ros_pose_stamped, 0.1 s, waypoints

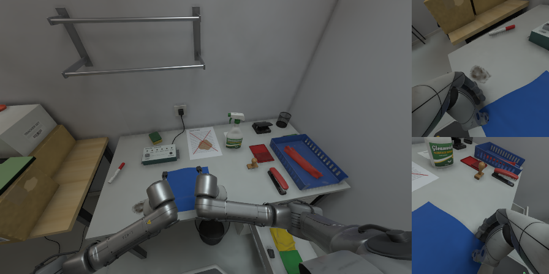R 455 -102 768, 18 34 -92, 6 -94 -34, 26, tips 15 29 135, 25 71 135, 6 72 135, -11 72 131. L 456 120 767, 17 -34 -93, -7 -94 33, 26, tips 15 -29 134, 25 -72 136, 6 -72 136, -11 -72 131. Base. Head -11 43. Camera 133 -16 1476, 72 -15 -68, -20 -98 0
right_pose: {position: {x: 0.4555, y: -0.1023, z: 0.7679}, orientation: {x: -0.980, y: -0.016, z: -0.093, w: 0.173}}
right_gripper: {position: 0.0262}
right_thumb: {thumb_x: 0.0150, thumb_y: 0.0292, thumb_z: 0.1345}
right_index: {index_x: 0.0250, index_y: 0.0712, index_z: 0.1353}
right_middle: {middle_x: 0.0065, middle_y: 0.0720, middle_z: 0.1351}
right_ring: {ring_x: -0.0111, ring_y: 0.0720, ring_z: 0.1314}
left_pose: {position: {x: 0.4560, y: 0.1200, z: 0.7672}, orientation: {x: 0.981, y: -0.018, z: 0.088, w: 0.170}}
left_gripper: {position: 0.0265}
left_thumb: {thumb_x: 0.0151, thumb_y: -0.0295, thumb_z: 0.1343}
left_index: {index_x: 0.0249, index_y: -0.0722, index_z: 0.1358}
left_middle: {middle_x: 0.0065, middle_y: -0.0721, middle_z: 0.1356}
left_ring: {ring_x: -0.0111, ring_y: -0.0720, ring_z: 0.1313}
base: {forward: 0.0000, left: 0.0000, turn_left: 0.000}
head: {pan: -0.200, tilt: 0.749}

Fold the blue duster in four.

right_pose: {position: {x: 0.4561, y: -0.1180, z: 0.7642}, orientation: {x: -0.987, y: -0.005, z: -0.086, w: 0.134}}
right_gripper: {position: 0.0261}
right_thumb: {thumb_x: 0.0151, thumb_y: 0.0293, thumb_z: 0.1345}
right_ring: {ring_x: -0.0111, ring_y: 0.0721, ring_z: 0.1315}
left_pose: {position: {x: 0.4585, y: 0.1253, z: 0.7655}, orientation: {x: 0.989, y: -0.014, z: 0.089, w: 0.121}}
left_gripper: {position: 0.0268}
left_thumb: {thumb_x: 0.0153, thumb_y: -0.0295, thumb_z: 0.1343}
left_index: {index_x: 0.0250, index_y: -0.0714, index_z: 0.1360}
base: {forward: 0.0001, left: 0.0000, turn_left: 0.000}
head: {pan: -0.210, tilt: 0.746}
